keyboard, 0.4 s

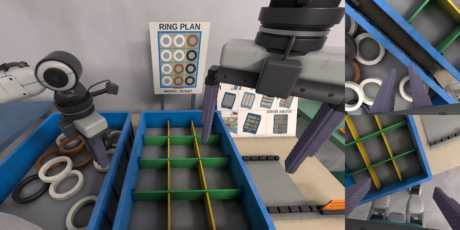R 126 203 186, 0 100 0, 89 0 -47, 128. L -203 359 283, 1 100 1, 79 0 -61, 24. Base. Camera 1291, 0 58 81, 100 0 0

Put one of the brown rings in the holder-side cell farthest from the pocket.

L> a64 f22 w49 i3 l2
